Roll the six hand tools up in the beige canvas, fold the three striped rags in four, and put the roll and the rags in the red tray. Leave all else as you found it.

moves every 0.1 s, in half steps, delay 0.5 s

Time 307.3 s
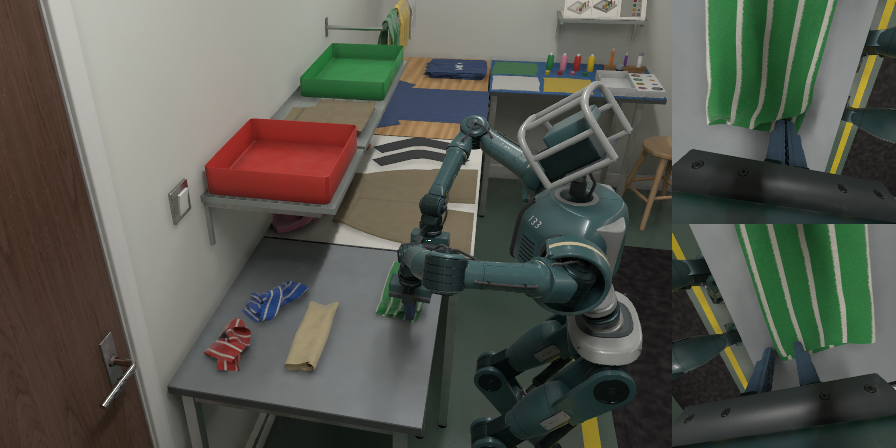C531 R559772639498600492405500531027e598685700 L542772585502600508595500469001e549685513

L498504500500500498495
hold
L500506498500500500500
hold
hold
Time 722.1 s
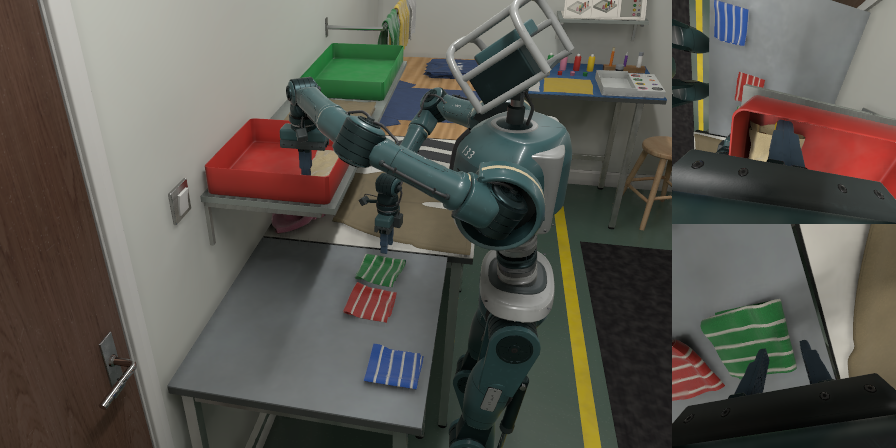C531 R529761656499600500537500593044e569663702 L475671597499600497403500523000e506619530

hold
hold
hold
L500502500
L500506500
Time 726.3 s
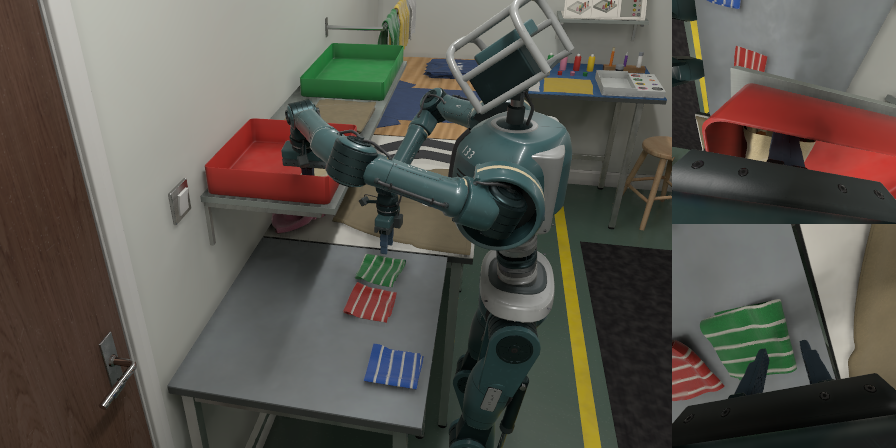C531 R529761656499600500537500593044e569663702 L476681602504599514403500523000e502626524

R500504500 L506464497494502501514
R500504500 L508464497496506500500
R500504500 L508464497500506500523
R500504500 L510464497500506500500
L510462497500506500514
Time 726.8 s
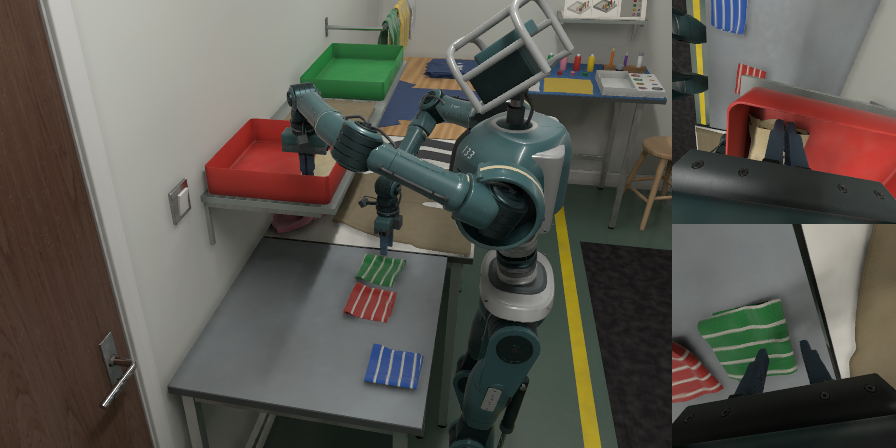C531 R529763655500600500537500593044e568663701 L476672600500600502403500524008e505621530

R500502500 L510466499500506500500
R500504500 L508472497500504500505
L506478499500504500500
L504484498
hold
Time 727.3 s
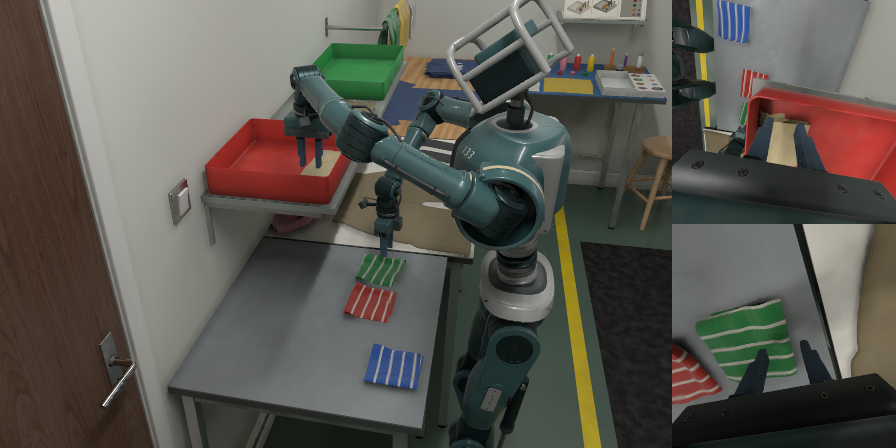C531 R529764655500600500537500593044e568664701 L478662599500600499404500528034e507616531

L500498500
hold
hold
hold
R500504500
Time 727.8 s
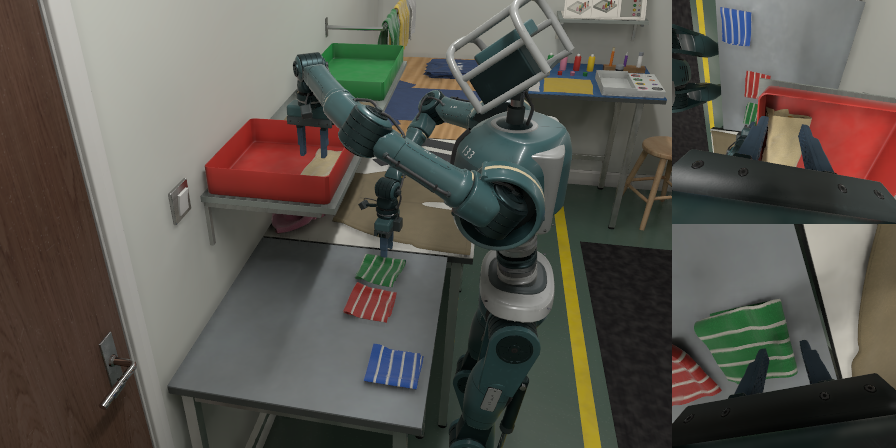C531 R529764655500600500537500593044e568664701 L480656599500600500405500532043e509613531

R500506500
R500508500
R500510500
R500512500
R500512500
R500512500
R500512500
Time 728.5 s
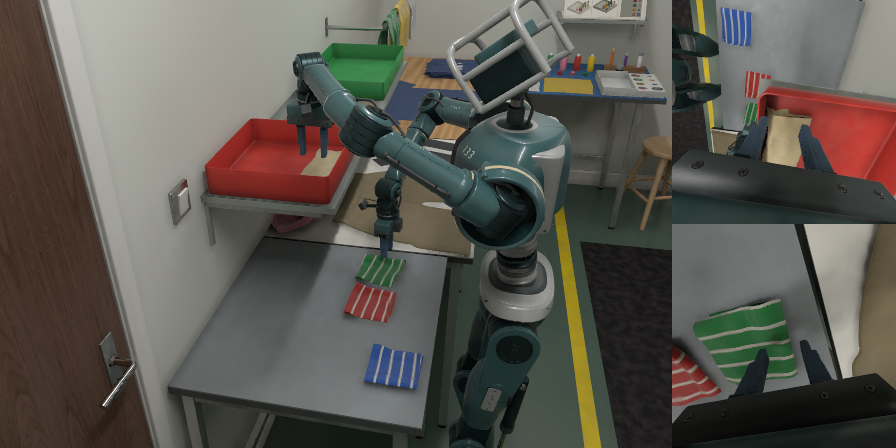C531 R529765655500600500537500593044e568665701 L480656599500600499405500532043e509613531

R500510500
R500510498
R500512498
R500512500
R500510502
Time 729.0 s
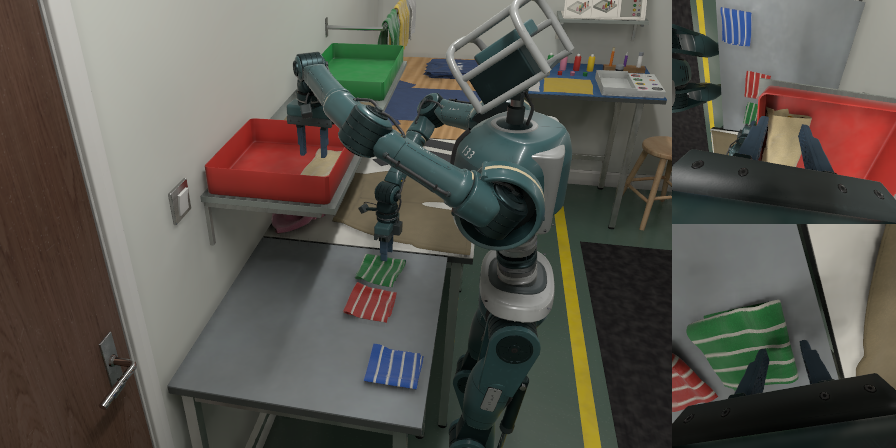C531 R529768655500600500537500593044e567666700 L480656599500600499405500532043e509613531

R500510500
R500512500
R500510500
R500500500
hold
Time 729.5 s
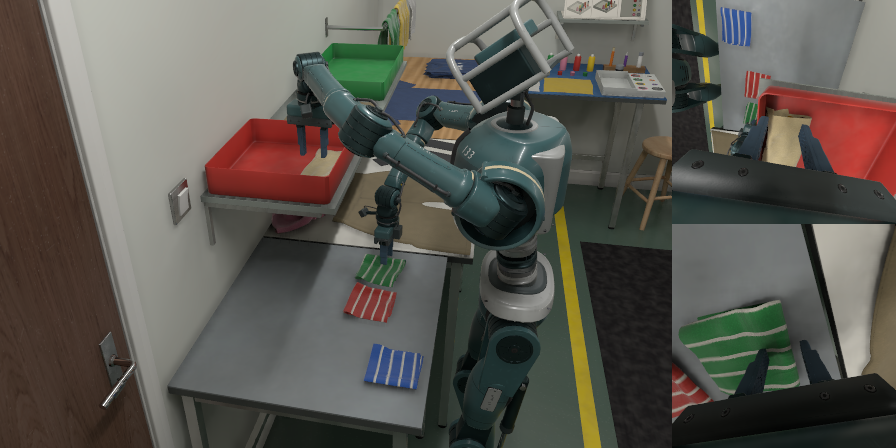C531 R529771655500600500537500593044e566668699 L480656599500600499405500532043e509613531

hold
hold
hold
hold
hold
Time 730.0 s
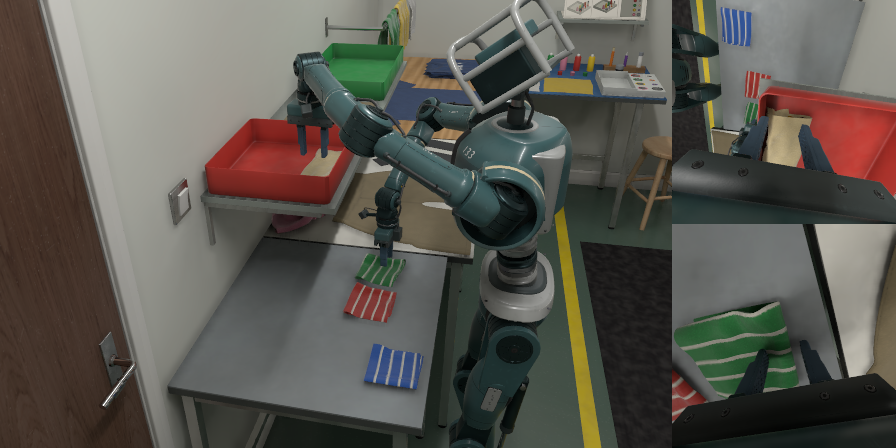C531 R529772655500600500537500593044e566669699 L480656599500600500405500532043e509613531

hold
R500502500
hold
R500502500500500500494
R498502498
R498502496500500500493
R498502496
R498504496500500500492
R498502496
R498502496502500500495
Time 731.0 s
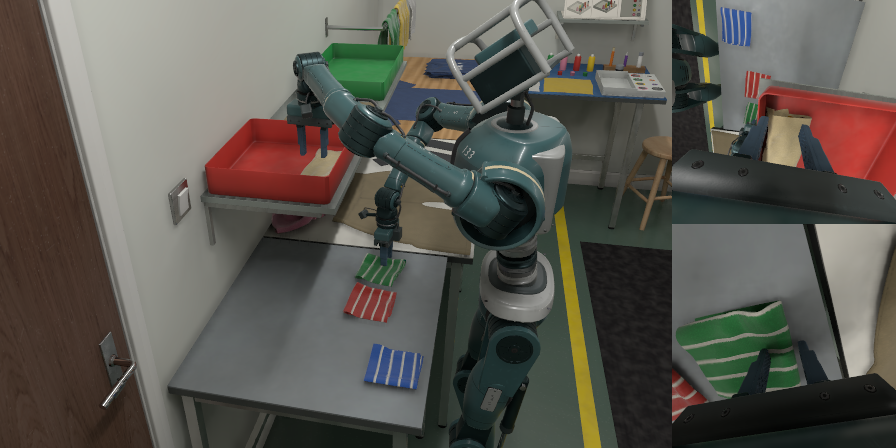C531 R529772655500600500537500593038e566669699 L480656599500600500405500532043e509613531

R498504496
R499504494500500500493
R499502494
R499502494500500500495
R499504494
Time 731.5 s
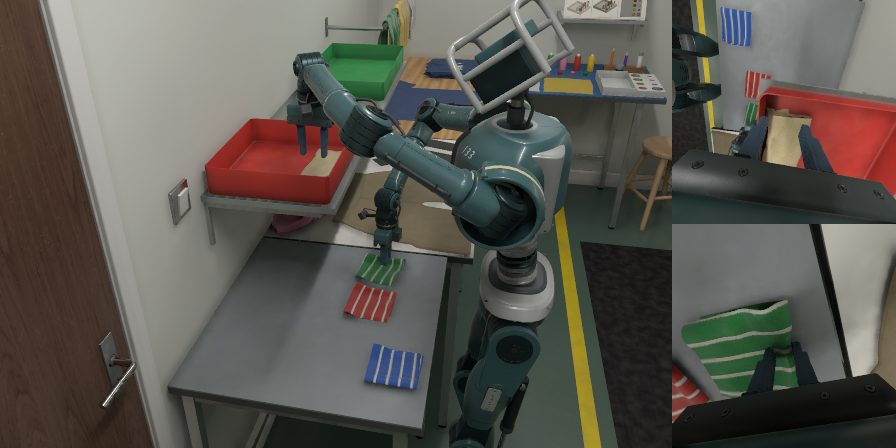C531 R528772654500600500537500593021e565669699 L480656599500600500405500532043e509613531

R498504496500500500497
R497502494
hold
R499504494
R499502494
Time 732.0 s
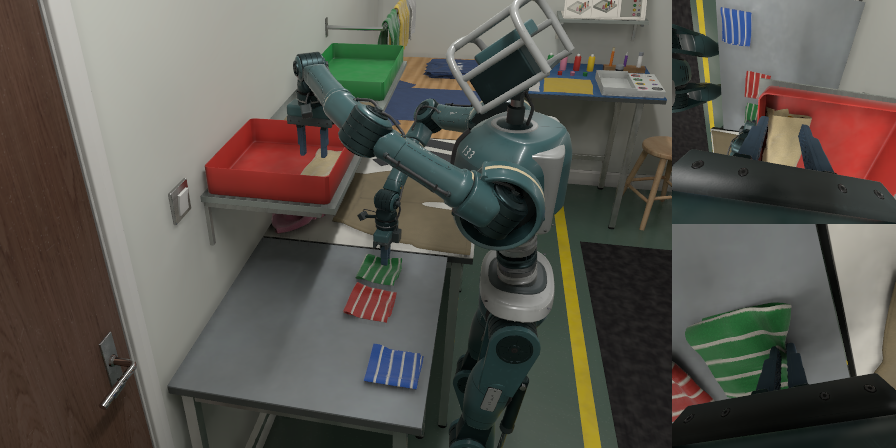C531 R528772653500600500537500593009e564670698 L480656599500600499405500532043e509613531

R498502496500500498490
hold
R500504498498500500500
hold
hold
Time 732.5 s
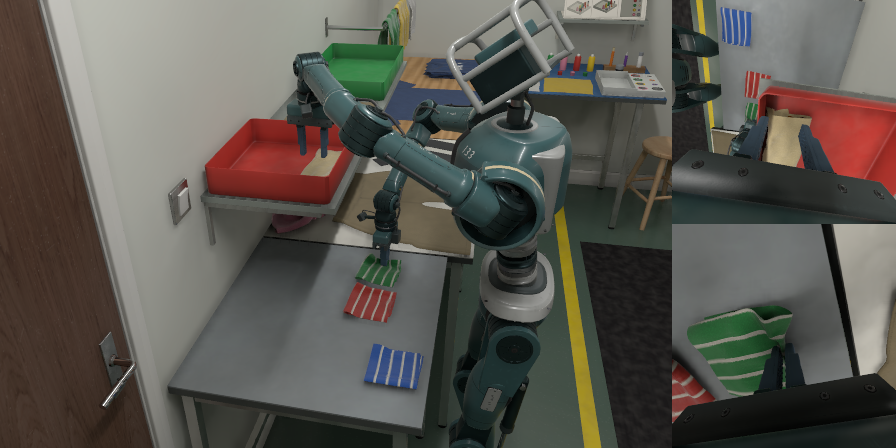C531 R527772651499600500536500593006e563670697 L480656599500600499405500532043e509613531

R500492498
R498484496
R497474494
R497464494
R497458490
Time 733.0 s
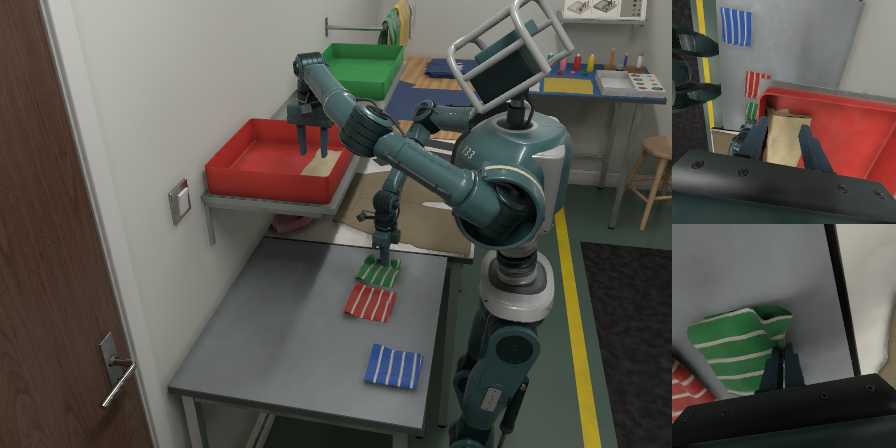C531 R527772651500600500536500593005e563670697 L480656599500600500405500532043e509613531

R498456486
R496454481
R496454479
R497458477e488478497
R497458475500502500500
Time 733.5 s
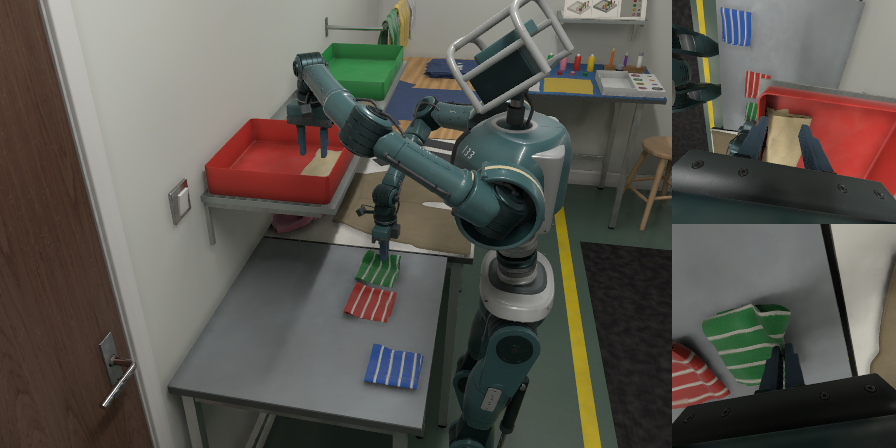C531 R527766649500600500536500593005e564668698 L480656599500600499405500532043e509613531

R501458474500508500500
R503460474500516500500
R505460474500524500500
R507460475500530500500
R508464479500530498500
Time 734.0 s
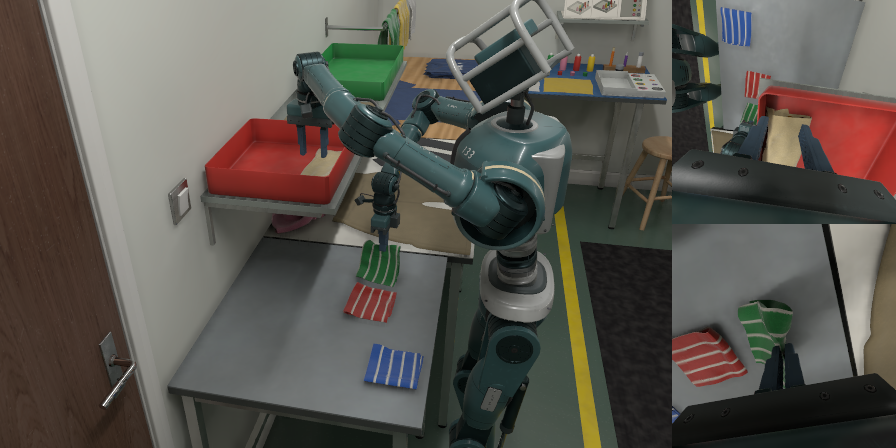C531 R526753644500600500537500593005e563663699 L480656599500600499405500532043e509613531

R508470485500530498500
R507476491500532500500
R506482497500532500500
R508484501498532500500e507488505
R508486501498532500500e507488505
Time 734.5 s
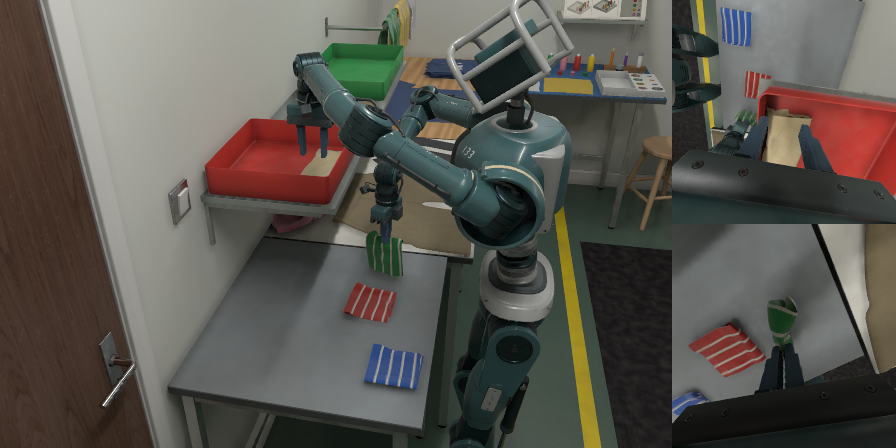C531 R527742637500600500555500584005e561659698 L480656599500600499405500532043e509613531

R508486501500530500500e507496505
R506488501500526498500
R504490500500520498500
R504492498500514500500
hold
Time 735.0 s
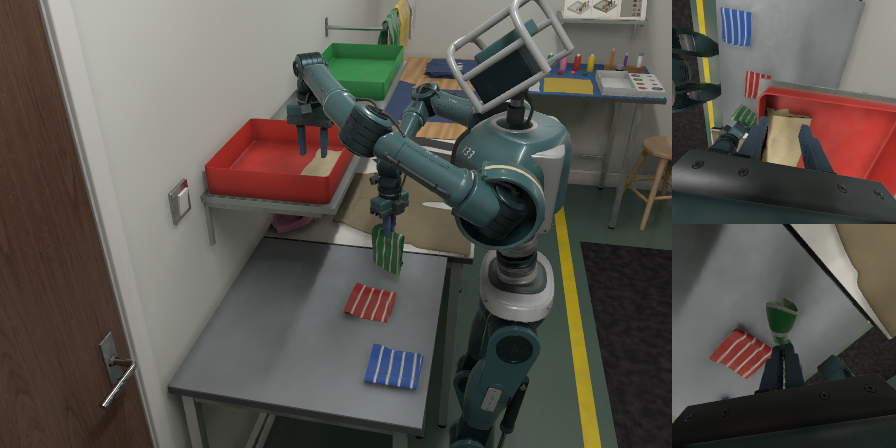C531 R529736635500600499577501564005e561657698 L480656599500600499405500532043e509613531

R500500500
hold
hold
hold
hold
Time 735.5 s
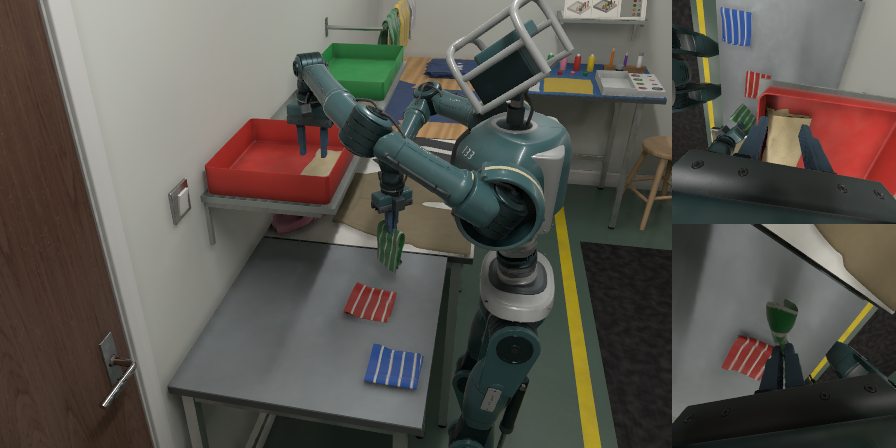C531 R531733635500600499588500548005e563656699 L480656599500600499405500532043e509613531

hold
hold
hold
hold
hold
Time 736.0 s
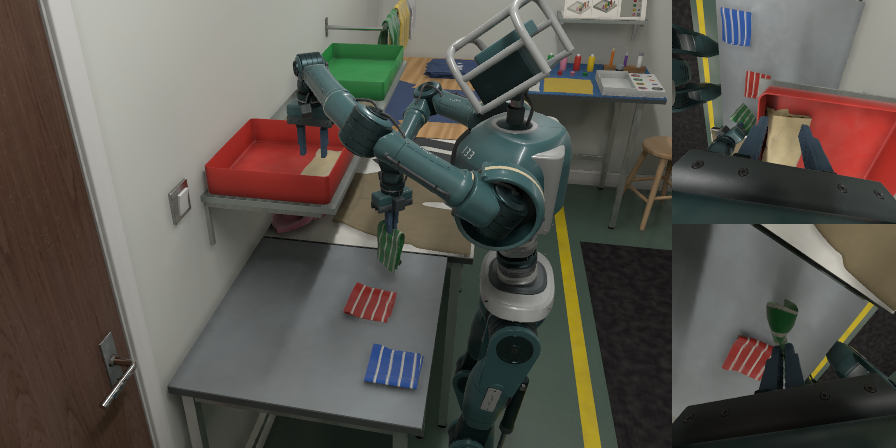C531 R530733635500600499588500548005e563656699 L480656599500600499405500532043e509613531

hold
hold
hold
hold
hold
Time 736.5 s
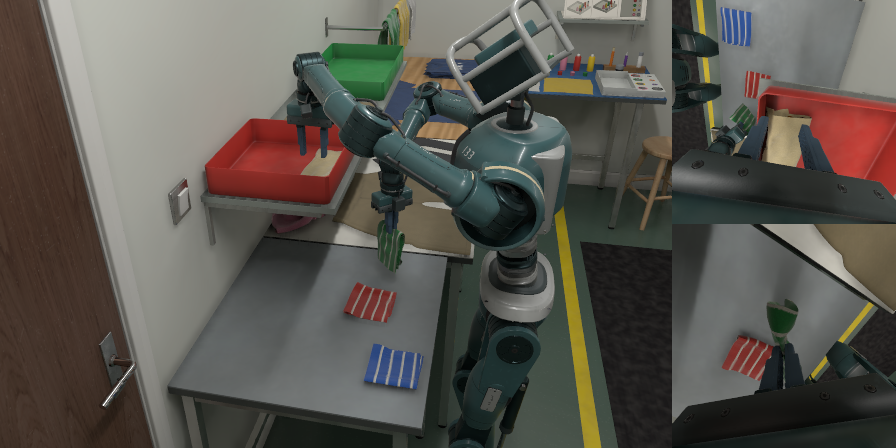C531 R530733635500600499588500548005e563656699 L480656599500600499405500532043e509613531

hold
hold
hold
R500498500500502500500 L500500498
R502492502500506500500 L505500491500502500500
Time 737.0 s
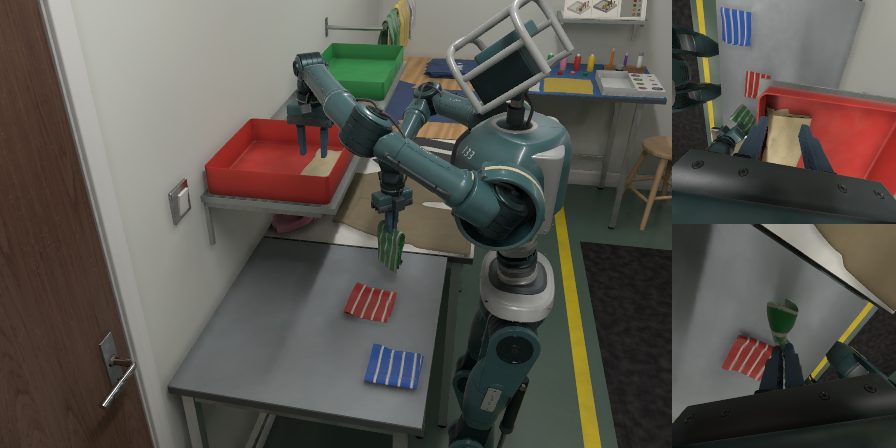C531 R530733635500600499588500548005e563656699 L480656599500600499405500532043e509613531

R502482504500512500500 L512498481500504500500
R501470506500520500500 L520498470500506500500
R503462508502526500500 L525498461500508500500
R503458510502530500500 L528498453500508500500
R503454510500532500500 L530496449500510500500
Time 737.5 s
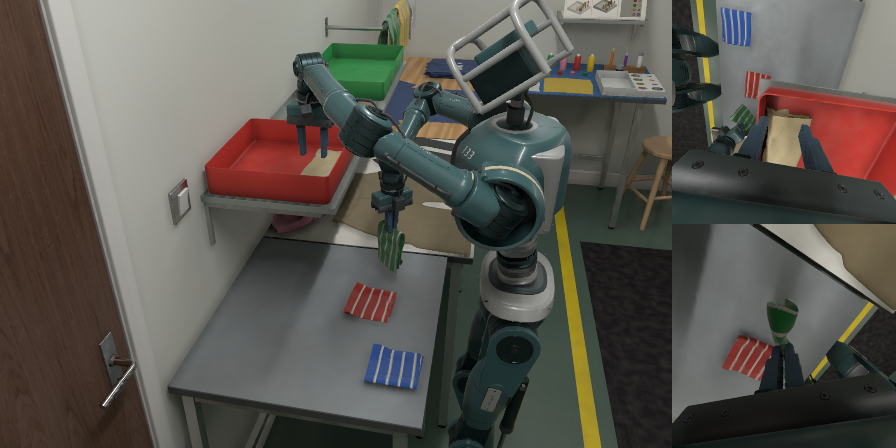C531 R530733635500600499588500547005e563656699 L480656599500600499405500532043e509613531

R503450510500532498500 L532496449500510498500
R505452511500532498500 L532498449500510498500
R503452510500534500500 L532500449500510500500
R503450510500534500500e517474506 L530502447500512500500
R505450511500534500500 L528510449500514498500
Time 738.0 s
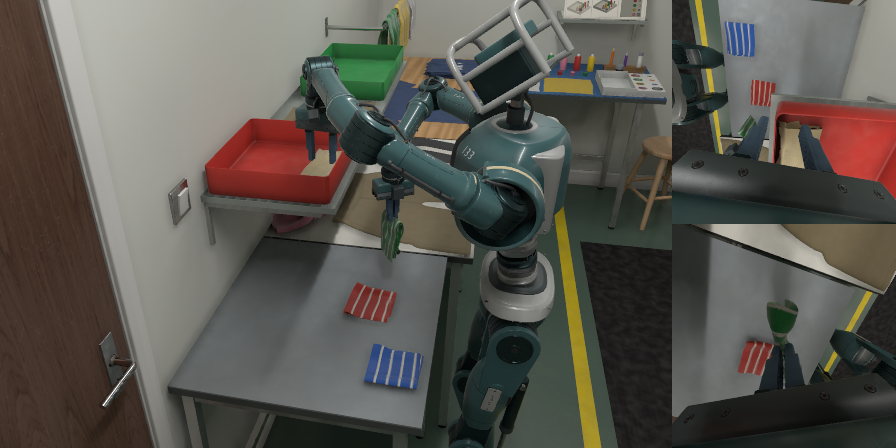C531 R531724637499600500596501526005e566653701 L486655589500600500408500538043e509612520

R503450510500532500500 L524520450500516498500
R501444512502524502500 L522530452500518500500
R497436512502514504500 L519534454500518500500
R495430509501508506500 L517536454498518500500
R495428509503504506500 L517534454498518500500
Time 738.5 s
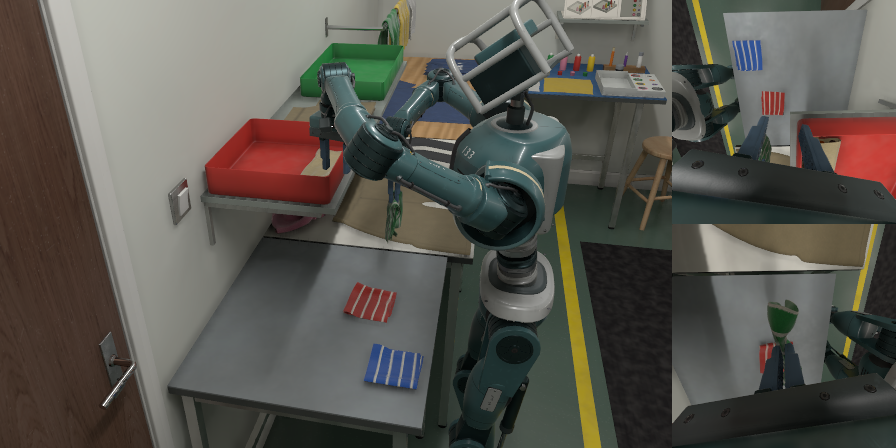C531 R532710640500600500600500495005e571648703 L495655574500600500412499548043e511612503

R495428511503502506500 L517534454500520500500
R493428509501502508500e512470497 L517536454500520498500
R493428509501504508500e514468498 L517536454500518498500
R493428509503504508500 L517536456500518500500
R489428509503502510500 L519536454498518500500
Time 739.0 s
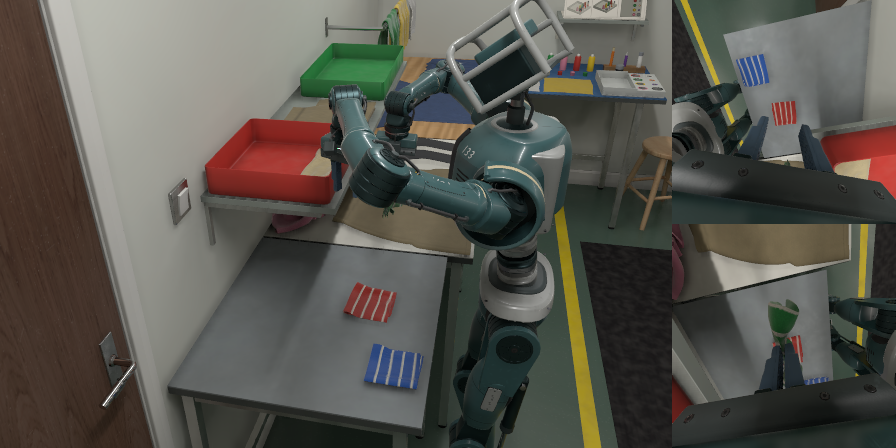C531 R532692643495600501598505479005e576642704 L501664561500600500422500562043e513617489

R485430510503500512500 L517536454498518500500
R481430510504500515500 L517536454500520500500
R479430510504502517500 L517538456500520500500
R477428507504502517500 L517544462500520500500
R477434507504500517500 L516546470500518500500
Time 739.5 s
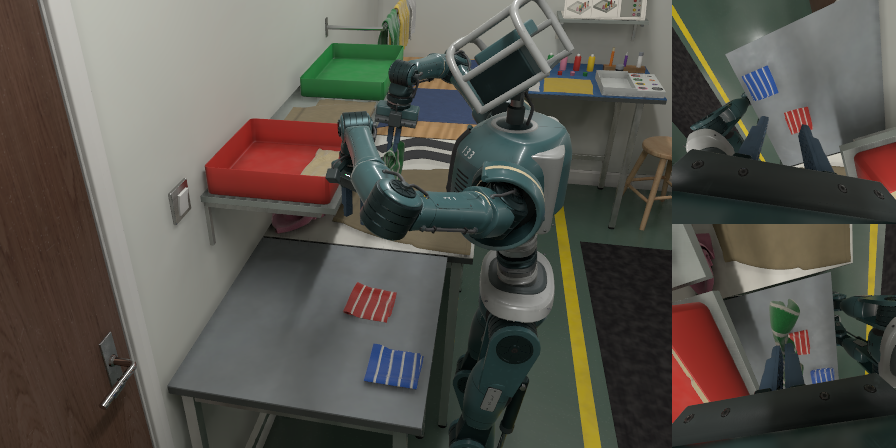C531 R530672646488599503596513477005e580634704 L506674548500600501434500575043e518626476

R485462506503500510500 L508528485500510500500
R496488504 L502510496498504500500
L500500500
L500498500500500500500
hold
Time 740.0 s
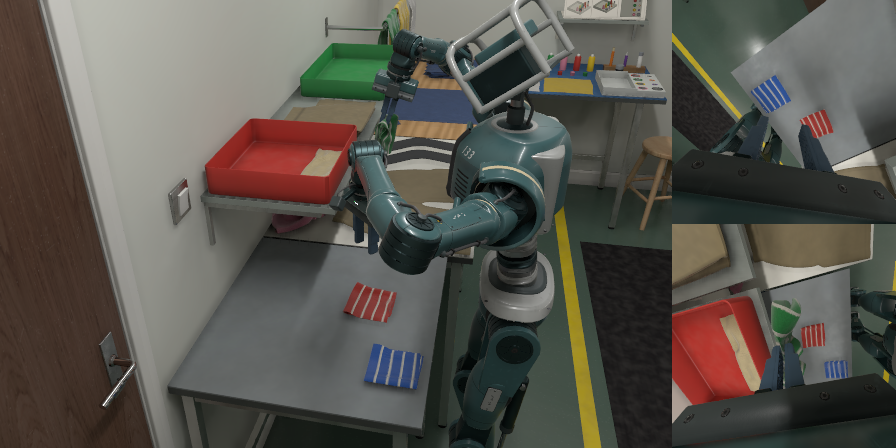C531 R525652648474596506594527477005e580627702 L510685537500600501449500586043e525635464

L500500500
R494486501502500504500 L502512498500504500500e504498496
R485456506503500510500e509472491 L505536491500512500500
R477434507504500517500e514460487 L510552485500518500500
R471432509506500519500e506468487 L512558483500520500500
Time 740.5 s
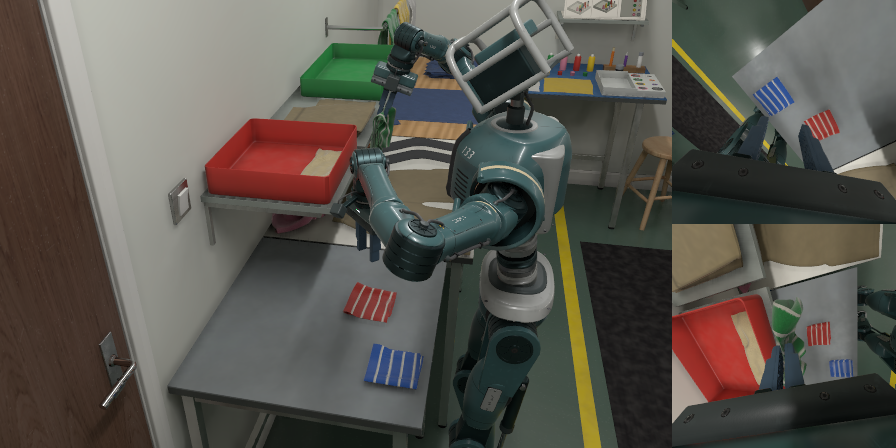C531 R524649649471595507593530477005e580626701 L511687535500600500452500588043e526637462

R458444513504500517500 L510558483500520500500
R444466518503500512500 L510558483500520500500
R433486518501500508500 L510558485500520500500
R427496520501500506500 L512560485500522500500
R425500520501500506500 L510558483500522502500
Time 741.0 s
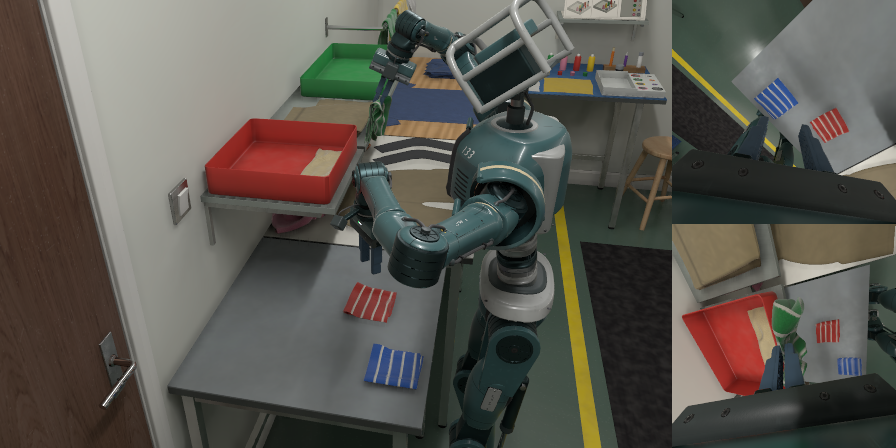C531 R520639650463592509590539478005e581621700 L513696533500600500461500592043e528639460

R427502518501500506500 L510558483500520502500
R429504518501500506500 L512558483500520500500
R427504518e472496485 L512558485500520500500
R427508518502500504500 L510558485500520500500
R429516518501500506500 L510558483500520500500
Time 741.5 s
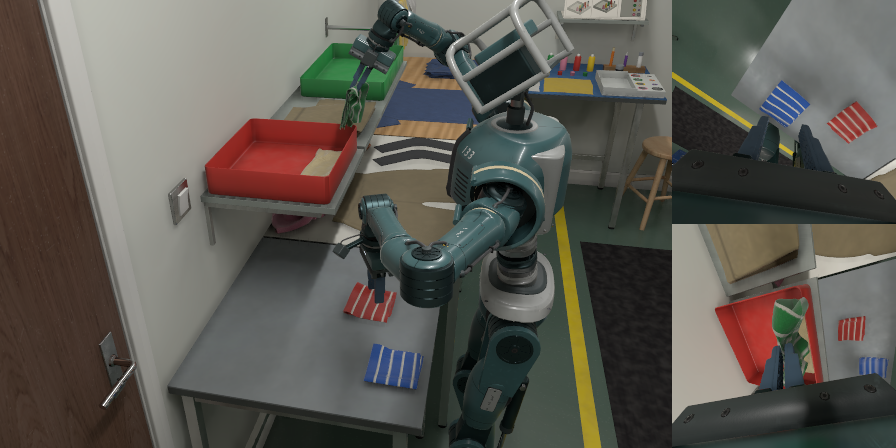C531 R503632655455589511586546479004e576619696 L515712529500600500481500598043e531647456

R434522516501500506500 L512558485500520500500
R436524517 L511560489500518500500
R434524514502500504500 L509560493500514500500
R432526514501500506500 L509558495500512500500
R432528514 L506558497500510500500
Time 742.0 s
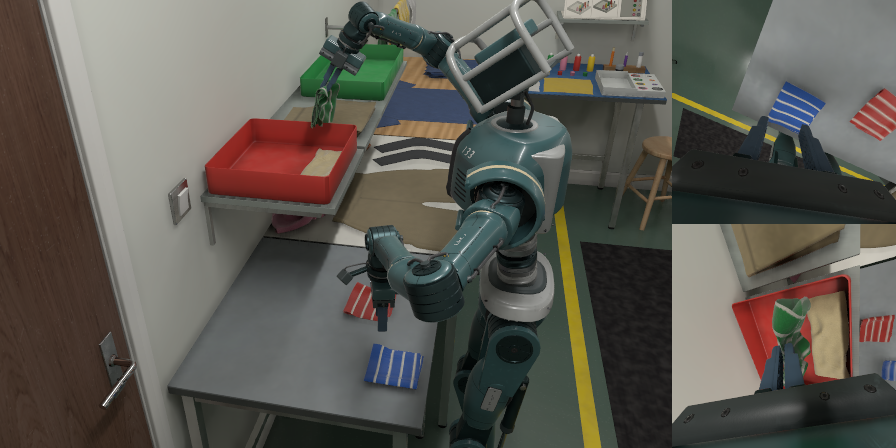C531 R483634660452587512585550480004e567618692 L518728525500600500500500600043e534652454

R434528516500500504500 L508558499500510500500
R438530515502500504500 L508558499500510500500e489530511
R448532512 L506554497500508500500
R459530509 L506544497500506502500
R469522506 L504532498500506502500
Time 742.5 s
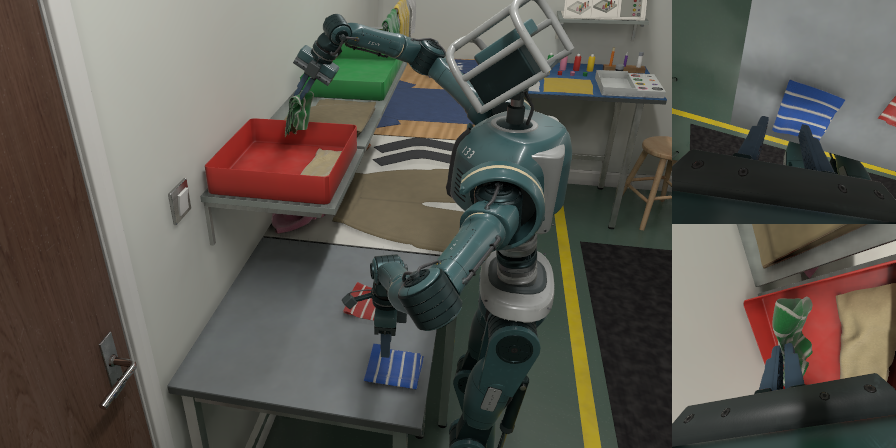C531 R465641665449585512583553480004e557622688 L521745522500600500515500599043e533657455

R481514506 L502520500
R492506503
hold
hold
hold
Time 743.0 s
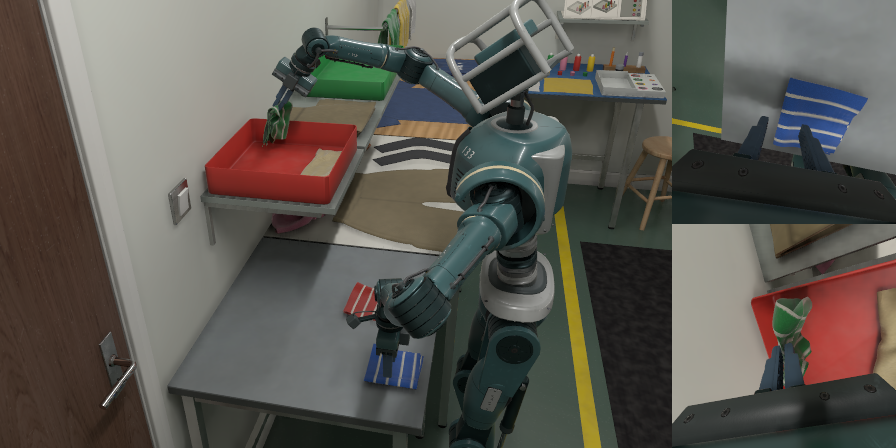C531 R450650668447584513582554481004e548626682 L523759522500600500522500597043e529664458

hold
hold
hold
hold
hold
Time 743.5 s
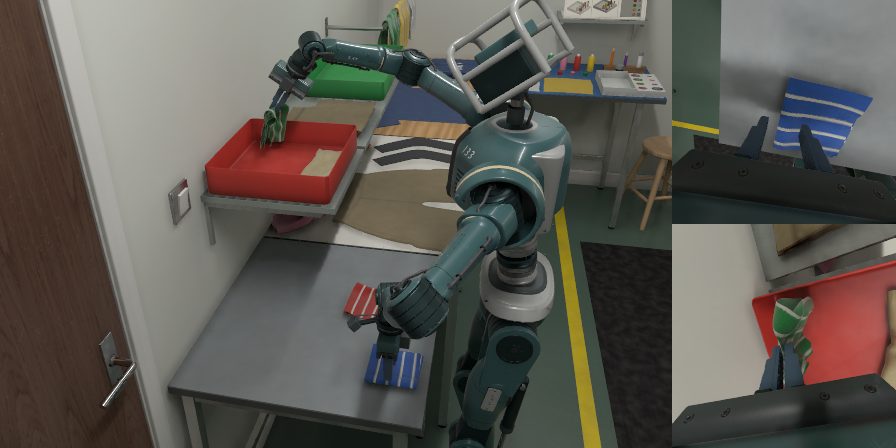C531 R449651669447584513582554481004e547627680 L523761522500600500523500597043e528665459

hold
hold
R496502502
R490502503
R481506504
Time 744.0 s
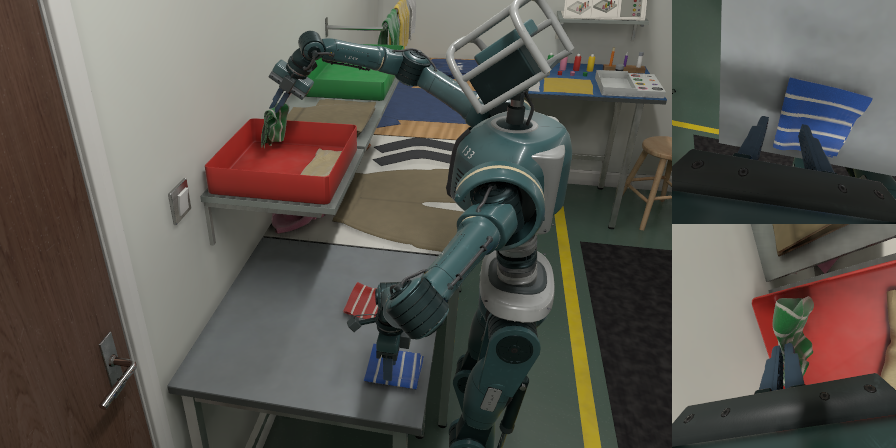C531 R449651669447584513582554481004e547627680 L523761522500600500523500597043e528665459

R477510503498500502500
R481518504
R492524503
R502530500
R510530497
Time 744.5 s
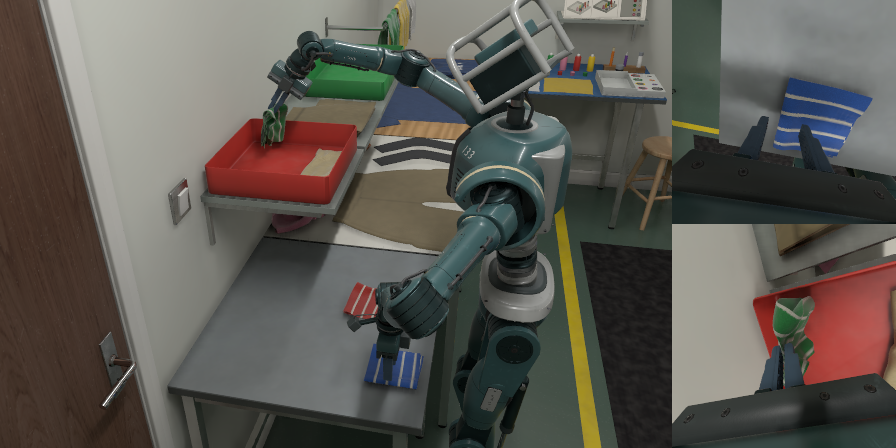C531 R447651669447584513582554481004e546627680 L523761522500600500523500597043e529665459

R517528496500500498500
R521526494
R523526495498500498500
R523526495498500498500
R523524495
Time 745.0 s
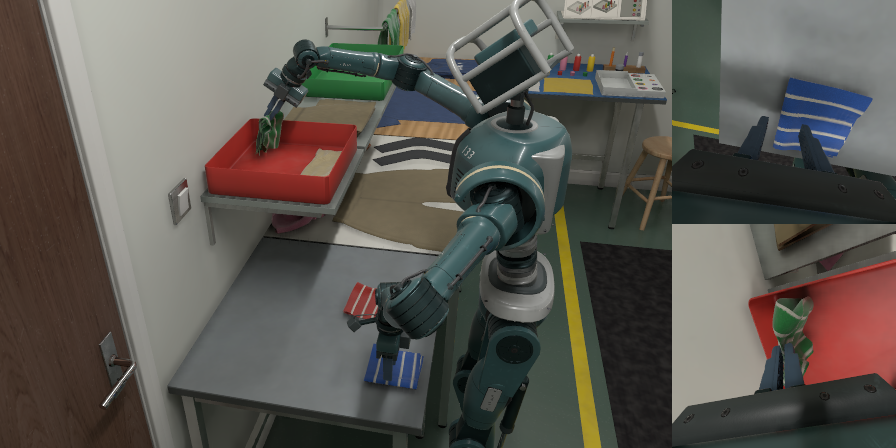C531 R445658670447584512581555480004e544630679 L523761522500600500523500597043e529665459

R523522495500500496500
R525522495
R525524495498500496500
R525522495
R523522495498500498500
